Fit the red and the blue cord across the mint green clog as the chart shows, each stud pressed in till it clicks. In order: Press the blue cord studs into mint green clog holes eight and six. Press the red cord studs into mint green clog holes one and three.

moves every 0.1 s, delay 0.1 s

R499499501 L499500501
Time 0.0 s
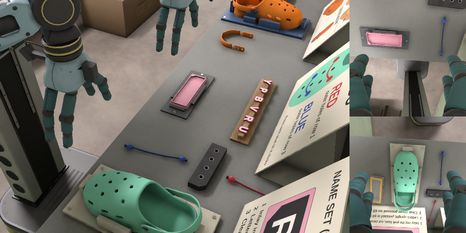C544 R459614367500600500539500592112t519434631i519566631m481566631r481434631e389570338 L505612434500600500461500408112t519566631i519434631m481434631r481566631e492568509

B502501496
B508502484
B516503467
L501500500 B523505452
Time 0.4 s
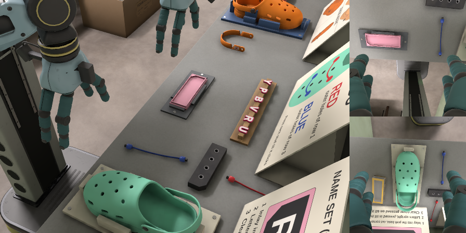C544 R458613365500600500542500591112t519434631i519566631m481566631r481434631e388570338 L505612431500600500458500409112t519566631i519434631m481434631r481566631e494568508

B529506440
B533506431
B536506426
B535507427
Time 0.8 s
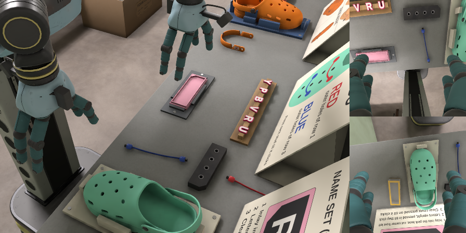C544 R452614350500600500557500582112t519434631i519566631m481566631r481434631e379570337 L510612407500600500443500418112t519566631i519434631m481434631r481566631e510568487

B533507431
B529506439
B524505451
B517503466
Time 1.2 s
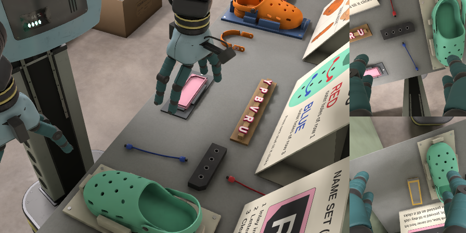C544 R442614337500600500572500570112t519434631i519566631m481566631r481434631e367570337 L510612382500600500429500430112t519566631i519434631m481434631r481566631e525568459

B509502482
hold
hold
R500499503
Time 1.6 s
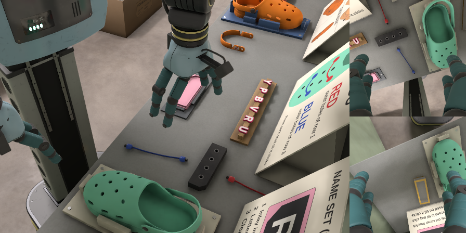C544 R438613334500600500575499566112t519434631i519566631m481566631r481434631e363570338 L508612376500600500425500433112t519566631i519434631m481434631r481566631e529568449

hold
hold
hold
hold
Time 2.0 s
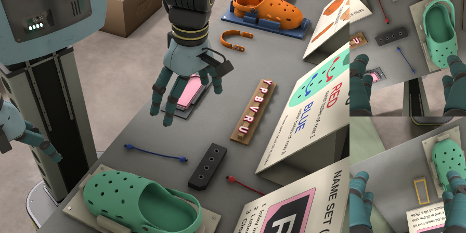C544 R439614334500600500575500566112t519434631i519566631m481566631r481434631e363570338 L509612376500600500426500433112t519566631i519434631m481434631r481566631e529568449

hold
R503500509500499500500t500508500i500492500m500492500r500508500 L499501504500499500500t500492500i500508500m500508500r500492500
R508503517500497500500t500512500i500488500m500488500r500512500 L499503505500497500500t500488500i500512500m500512500r500488500
R515507528499495500500t500511500i500489500m500489500r500511500 L498507508501495501500t500489500i500512500m500512500r500488500
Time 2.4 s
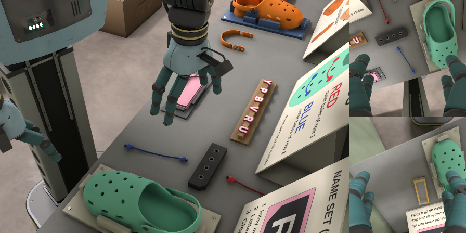C544 R439614335500600500574500567107t519439632i519562632m481562632r481438632e363570338 L509612376500600500426500433107t519562631i519438631m481438631r481562631e529568449

R520510538499493499500t500511499i500490499m500490499r500511499 L498510511501493501500t500489500i500511500m500511500r500489500
R523514545499491499500t500511500i500489500m500489500r500511500 L497514513501492501500t500489500i500511500m500511500r500489500
R525516548499490499500t500511500i500489500m500489500r500511500 L497517514501491501500t500489500i500511500m500511500r500489500
R525519549499490499500t500512500i500488500m500488500r500512500 L497520514501490501500t500489500i500511500m500511500r500489500
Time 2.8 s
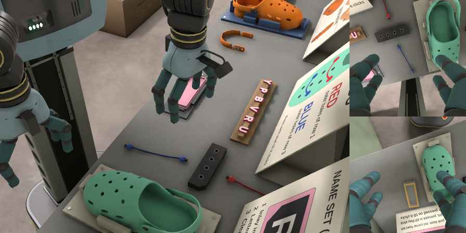C544 R445617346501600499569500572079t519453631i519548631m481548631r481452631e368569337 L508615379499600501431500428079t519547631i519452631m481452631r481548631e530569451

R525520549500490498500t500512500i500489500m500489500r500511500 L497522513501490501500t500489500i500511500m500511500r500489500
R525522548500490498500t500511500i500489500m500489500r500511500e537500498 L497523513501490501500t500489500i500511500m500511500r500489500
R524524548500490498500t500505500i500490500m500490500r500510500e540499500 L497525513501491501500t500495500i500511500m500511500r500489500
R524526547500490498500t500504500i500495500m500495500r500505500 L497526513501491501500t500495500i500505500m500505500r500495500
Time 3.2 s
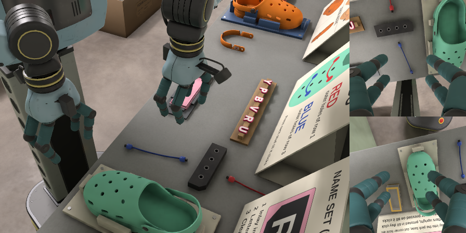C544 R453624360502600498561500579053t519467631i519536631m481536631r481465631e379569335 L507622382498600502439500421053t519534631i519464632m481464632r481536631e532572454

R523527547500490498500t500501500i500499500m500499500r500501500 L497527513501491501500t500499499i500501499m500501499r500499499
R524528546500490498500t500509499i500489498m500489498r500511498 L497529512500490501500t500490498i500512497m500512497r500488497
R523529545499490498500t500501500i500498500m500498500r500502500 L497530512500490501500t500499500i500502500m500502500r500498500
R523531544499490498500i500499500m500499500 L497532512500490502500t500492499i500513498m500513498r500487498
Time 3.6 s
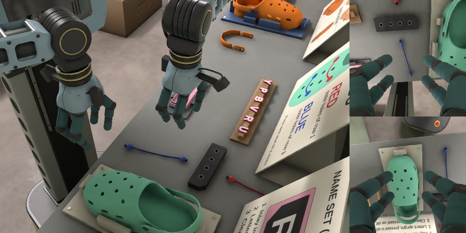C544 R461632374503600498552500585040t519473631i519528631m481528631r481472631e393570336 L506631386497600502447500415039t519528630i519472630m481472630r481528630e534576457

R522532543500490498500 L497533512501490502500t500503501i500497501m500497501r500503501
R521534542500490498500r500498500 L497535512501490502500
R521536541500490498500 L496537511501490501500
R520538539500489498500 L496539511500490501500
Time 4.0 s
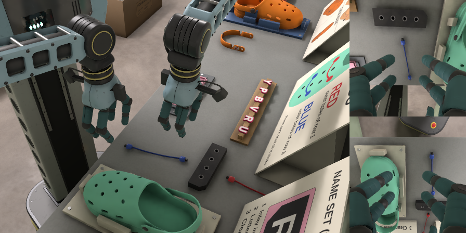C544 R468642387504600497543501590043t519470631i519530631m481530631r481470631e407573339 L506642389495600503457500410040t519529631i519472631m481472631r481528631e535580459

R519540537500490498500 L497541510500491501500i500498500m500498500
R516539532500490498500 L497540509500491501500r500501500
R513537527500492498500 L498538507500492501500
R509531519500493498500 L498531505500494501500
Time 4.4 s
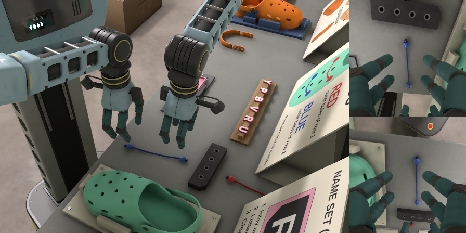C544 R474654398506600498533500594044t519470631i519530631m481530631r481470631e420580345 L505654392493600502466500406043t519530631i519470631m481470631r481529631e536586461

R505524512500495498500e512509509 L498524504500495501500
R502515506e507506506 L498515503
hold
R500503501
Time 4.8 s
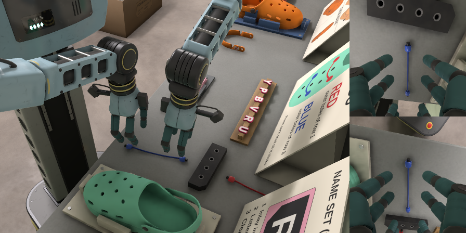C544 R477662402507600498528500596044t519470631i519530631m481530631r481470631e425584348 L505662393492600502471500404044t519530631i519470631m481470631r481530631e536590462

hold
L499500500
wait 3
R498499500
L498499500
hold
hold
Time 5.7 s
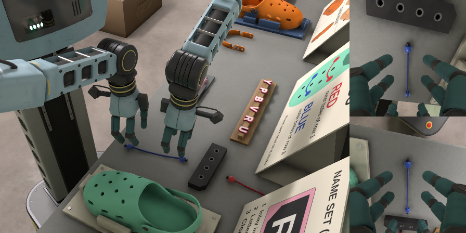C544 R477662402508600498528500596044t519470631i519530631m481530631r481470631e425584348 L505662393492600502471500404044t519530631i519470631m481470631r481530631e536590462

hold
R499506500t500505500i500495500m500495500r500505500 L498506501t500495500i500505500m500505500r500495500
R500513500499501500500 L497513501
R501521499t500505500i500495500m500495500r500505500 L496521501500500499500t500495500i500505500m500505500r500495500e497506493
R502526499499502500500t500505500i500495500m500495500r500505500 L495525501t500495500i500505500m500505500r500495500
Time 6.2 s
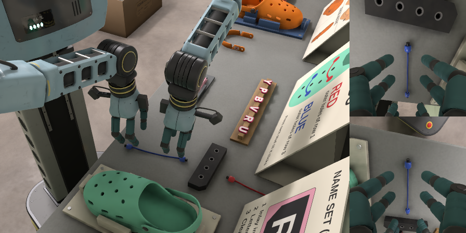C544 R477664402507600498528500596037t519474631i519527631m481527631r481473631e425585349 L504664393492600502471500404037t519526631i519473631m481473631r481527631e535591462

R503527499t500505500i500495500m500495500r500505500 L495527501t500495500i500505500m500505500r500495500
R502526499t500505500i500495500m500495500r500505500 L495525501t500495500i500505500m500505500r500495500
R501520499t500505500i500495500m500495500r500505500 L497521502t500495500i500505500m500505500r500495500
R500515500t500505500i500495500m500495500r500505500 L498515501t500495500i500505500m500505500r500495500
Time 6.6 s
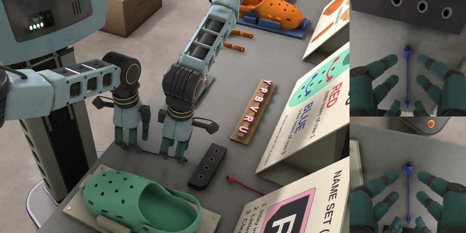C544 R478672401507600497530501596026t519479631i519521631m481521631r481478631e426589350 L503672394493600502471500404026t519520631i519478631m481478631r481521631e534594460

R500509500t500505500i500495500m500495500r500505500 L498509501t500495500i500505500m500505500r500495500
Rt500505500i500495500m500495500r500505500 Lt500495500i500505500m500505500r500495500
Rt500505500i500495500m500495500r500505500 Lt500495500i500505500m500505500r500495500
R499501500t500506500i500495500m500495500r500505500 Lt500495500i500505500m500505500r500495500
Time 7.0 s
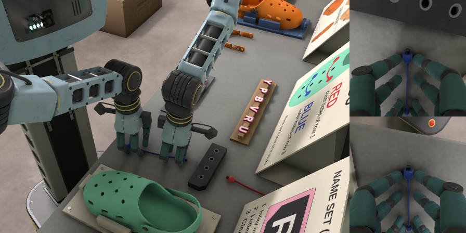C544 R478675401507600497530501596015t519485631i519516631m481516631r481484631e427592351 L503675394493600502471500404015t519515631i519484631m481484631r481516631e534595460

Rt500506500i500495500m500495500r500505500 Lt500494500i500505500m500505500r500495500
Rt500500499i500499500m500495500r500505500 Lt500499500i500500499m500505500r500495500
Rt500499499m500495500r500505500 Lt500500499i500500499m500505500r500495500
Ri500499499m500495500r500505500 Lm500505500r500495500
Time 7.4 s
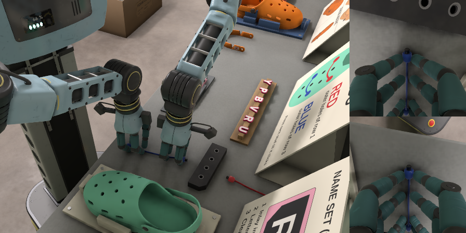C544 R478675401507600497530501595011t519489632i519515632m481510631r481489631e427592351 L503675394493600501471499404010t519512632i519486632m481489631r481510631e534595460

Rm500495500r500505500 Lm500505500r500495500
Rt500513495i500480492m500483491r500517491 L500501501501500500500t500487494i500518492m500516491r500484491
Rt500525486i500464478m500468476r500532476 Lt500475487i500534480m500532477r500469477
Rt500532479i500455464m500459461r500541461 Lt500468479i500544465m500540462r500460462
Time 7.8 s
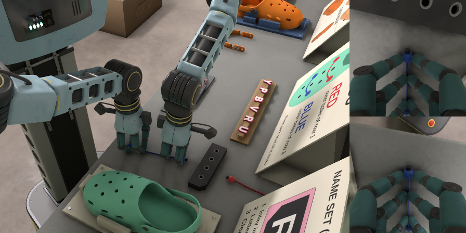C544 R478676402507600497530500595008t519489631i519513631m481505631r481494631e427592351 L503676394493600502471500404008t519511630i519487630m481494631r481505631e534595459

Rm500460462r500540463 Lm500539464
Rt500529481 Lt500472481r500461464
R499499499500499499500m500461463 L499499500500500501500
R497492495500496498500 L499492499501498503500
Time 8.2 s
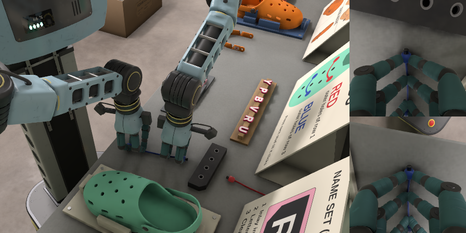C544 R478676402507600497530501595005t519492629i519513631m481504630r481495630e427592351 L503676394493600502471500404005t519508629i519487630m481495630r481504630e534595459

R495483489499492497500 L498482497501494506500
R490469479499485494500 L495468493501489511500
R486460468499479492500 L490458488501484516500
R480456458499475491500e446465467 L484454482501482518500e501496502
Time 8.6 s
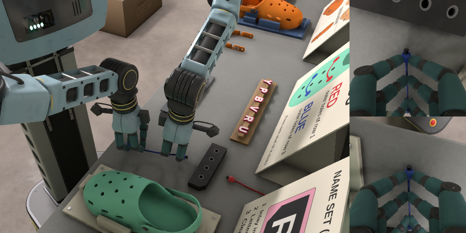C544 R477672399510599497523500597005t519492629i519513631m481504630r481495630e423589348 L503672393488599503475500403005t519508629i519487630m481495630r481504630e534594460

R475456451499474491500e434466467 L478455476501481519500e499494494
R471459446500475491500e423469471 L473458471500481519500
R469462444500476491500e415478477 L469461468498482518500
R468464444501476492500e412485485 L466464466497482518500
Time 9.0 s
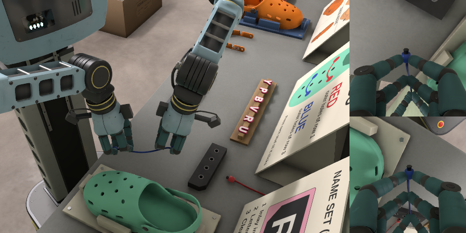C544 R471658385521598501497500600005t519492629i519513631m481504630r481495630e405578338 L497658387469595499495498400005t519508629i519487630m481495630r481504630e534592460

R469464443502476492500e413491494 L464467465496482518500
R471464443502475492500 L463472465495482518500
R472463442503474491500 L462476464494481518500
R475463441504472491500 L461483463492480519500
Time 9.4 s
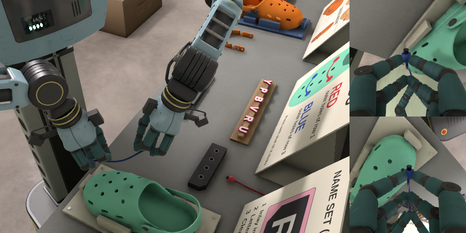C544 R461647367528595508471500596005t519492629i519513631m481504630r481495630e378574334 L485647376453587489515496401005t519508629i519487630m481495630r481504630e533593455

R477463440505470490500 L459489462491478520500
R478464440507469490500 L455494459489477521500
R479465443508468490500 L453498458487475521500
R484468452509467491500 L455501460485475520500
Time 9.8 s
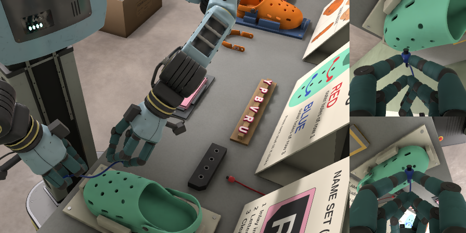C544 R454636349533592522444500583005t519492629i519513631m481504630r481495630e360576338 L473643363441575471537493407005t519508628i519487630m481495630r481504630e530597452

R493472464509466491500 L461504467483474519500
R507485483509469492500 L476512481483477517500
R518499499508473494500 L491519496484480514500
R521510509506482496500 L503522506489487510500
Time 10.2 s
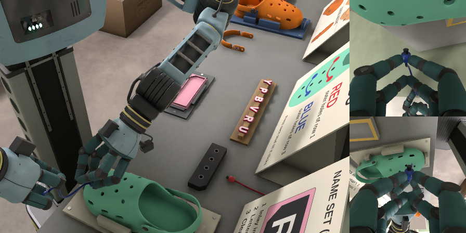C544 R451627336529585544417500555005t519492629i519513631m481504630r481495630e364577337 L459644350439554442564490424005t519508628i519486631m481495630r481504630e527607452

R518513512e525502494 L508521510
R511510509 L507515509
R505506506
L501503503499499500500
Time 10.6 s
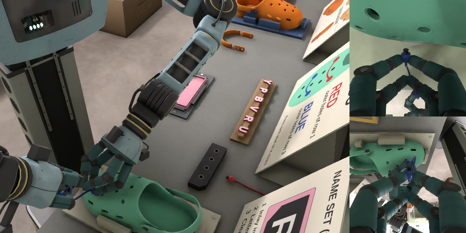C544 R456630339526582551411500545005t519492629i519513631m481504630r481495630e369578335 L461649352441545433571490430005t519508628i519486631m481495630r481504630e528610456

hold
hold
hold
hold
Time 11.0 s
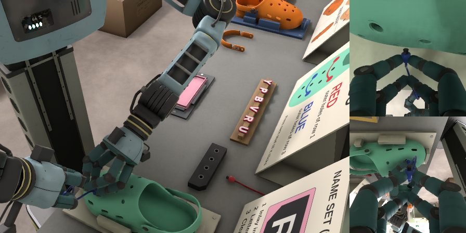C544 R456631339526582551411500545005t519492629i519513631m481504630r481495630e370578335 L462650352441545432571489431005t519508628i519486631m481495630r481504630e528611457

hold
R500499502 L500499502
L500499503
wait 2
R500499502
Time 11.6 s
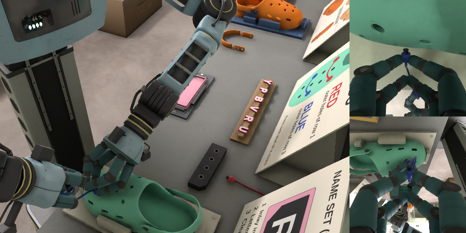C544 R456631340526582551411500545005t519492629i519513631m481504630r481495630e370578335 L462650353441545432571489431005t519508628i519486631m481495630r481504630e528611457

hold
Lt500474483i500544464
hold
L500500501
L501501501
L501503501
L502505502
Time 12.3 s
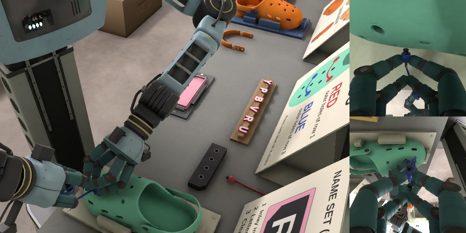C544 R456631340526582551411500545005t519492629i519513631m481504630r481495630e370578335 L462651353441545432571489431005t519508628i519486631m481495630r481504630e528611457

L503507503
L505508504t500479486i500535471
L505508505
L504507505t500505505i500498503m500501501r500500501
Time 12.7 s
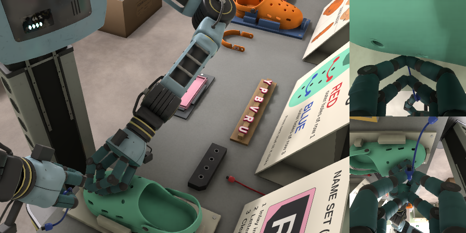C544 R456631340526582551411500545005t519492629i519513631m481504630r481495630e369578335 L463653353441545432571489431000t519503626i519494628m481495630r481504630e527612458

hold
L502503503t500504504i500500502
L500499501t500499502i500503501
Lt500499501i500503500r500497499
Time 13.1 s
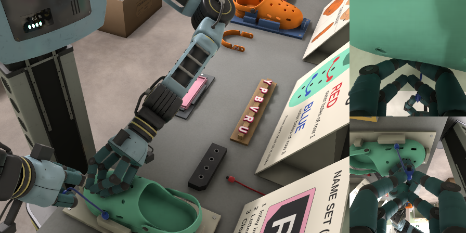C544 R456631340526582551411501545005t519492629i519513631m481504630r481495630e370578335 L464653354441544432571489431000t518506630i519492631m481493632r481507632e527613459

Lt500488494i500520489m500523487r500477487
L499500500t500477484i500537472m500538471r500462471
L499500501t501471478i500543461m500544459r500456459
hold
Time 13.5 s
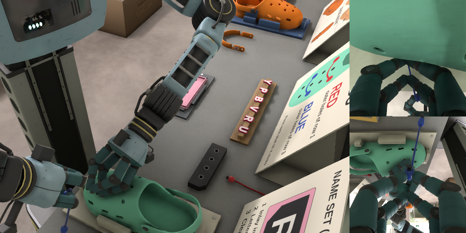C544 R456631340526582551411500545005t519492629i519513631m481504630r481495630e370578335 L464653353441545432571489431000t518502629i519494631m481495631r481505631e527613459

Lr500457460
Lt500474481
hold
hold
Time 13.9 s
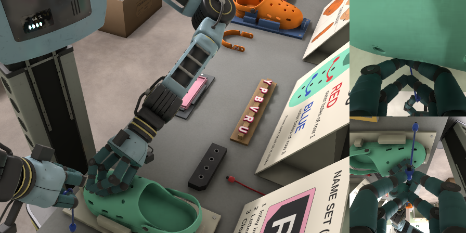C544 R456631340526582551411500545005t519492629i519513631m481504630r481495630e370578335 L464653353441545432571489431000t518502629i519494631m481496631r481504631e527613459

hold
hold
hold
hold
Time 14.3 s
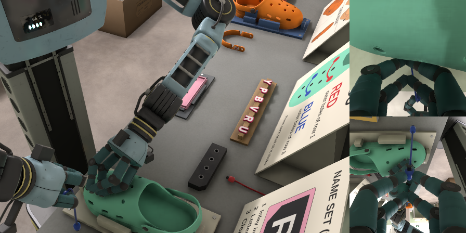C544 R456631340526582551411500545005t519492629i519513631m481504630r481495630e370578335 L464653353441545432571489431000t518502629i519494631m481496631r481504631e527613459

hold
hold
hold
hold
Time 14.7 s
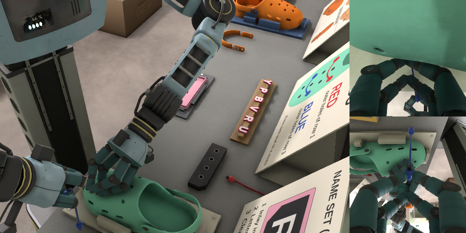C544 R456631340526582551411500545005t519492629i519513631m481504630r481495630e370578335 L464653353441545432571489431000t518502629i519494631m481496631r481504631e527613459

hold
hold
hold
hold
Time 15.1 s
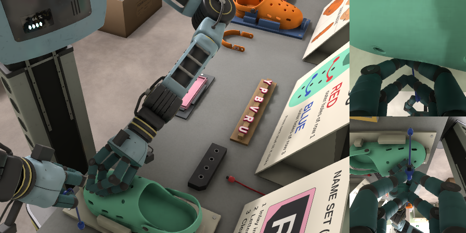C544 R456631340526582551411500545005t519492629i519513631m481504630r481495630e370578335 L464653353441545432571489431000t518502629i519494631m481496631r481504631e527613459

hold
hold
hold
R500496502499500500500 L500495501
R500492502498501501500t500526484i500457468m500463467r500537468 L500489501499500501500t500482487i500534472m500535471r500466471
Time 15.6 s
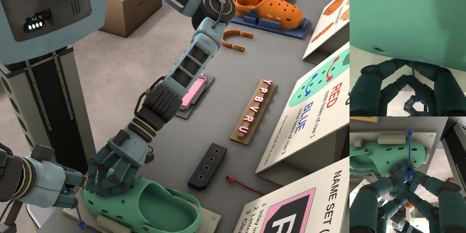C544 R456631340526582551411500545005t519492629i519513631m481504630r481495630e370578335 L464653353441545432571489431000t518502629i519494631m481496631r481504631e527613459

R499486503496501502500t500524485i500459470m500465470r500535470 L500478501t500503498i500509492m500508492r500492492
R499479504494502503500t500523486i500461472m500466472r500534472 L500469501498501503500t500523503i500482500m500480500r500520500
R499471506491502505500t500522488i500461474m500467474r500533474 L501460501497503505500t500526502i500476501m500475500r500525500
R499464507489503506500t500521488i500462475m500468475r500532475 L502456501495504508500r500523502
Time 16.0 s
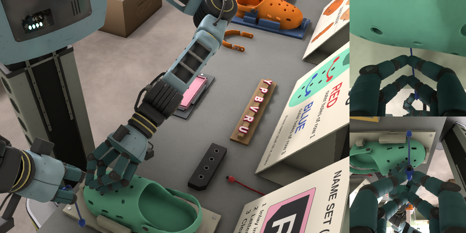C544 R456627340525585547411500546006t519492629i519514631m481504630r481495630e369575336 L464647353441543432571490431010t518515630i519489629m481489630r481511630e529610460

R499458508488503507500i500463475 L503458500493506512500
R498455508487503507500t500521489i500463476m500469476r500531477 L504462499491507515500t500503500
R498456507487503507500 L504471499490508518500m500498500
R498460507488503507500t500520489 L505479499490508519500
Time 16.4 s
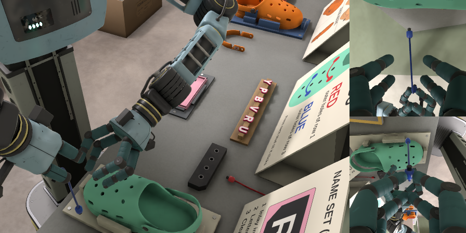C544 R456616341521591537413500549006t519492629i519514631m481504630r481495630e369570336 L465636353433534433569493428042t518530631i519471631m481471631r481529631e528612461

R499466506490503506500m500469477 L505487499490508518500
R499472505492502505500 L504492499491507516500
R500478505494501504500i500464477e509484503 L503496499493505513500
R499484504496501503500 L502499500495504510500
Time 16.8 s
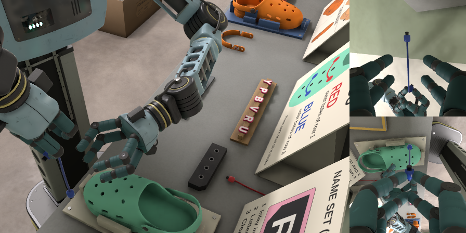C544 R455605343516596525414501552006t519492629i519514631m481504630r481495630e372565337 L466630352423514437563498422043t518530631i519471631m481470631r481530631e522623462

R499490503
hold
hold
hold
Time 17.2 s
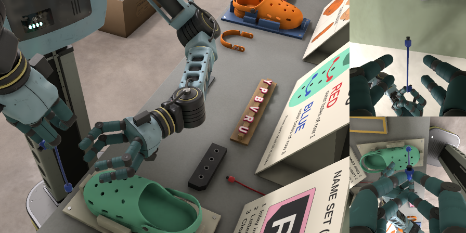C544 R455601343513597522415500552006t519492629i519514631m481504630r481495630e373561338 L466629352420505440560500420043t518530631i519471631m481470631r481530631e519626462

L500499501
hold
L499499501500499500500t500496500i500504500m500505500r500495500
L494501498500496500500
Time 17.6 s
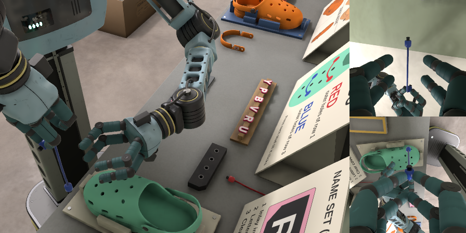C544 R455601343513597522415500552006t519492629i519514631m481504630r481495630e373561338 L466629352420505440560500420043t518530631i519471631m481470631r481530631e518627462

R500499501499500500500 L487504494500492500500t500496500i500505500r500495500
L480505489500489500500t500496500i500504500m500505500r500495500
L476505486500489500500t500496500i500504500m500504500r500495500
L476503484500490500500t500496500i500504500m500504500r500495500
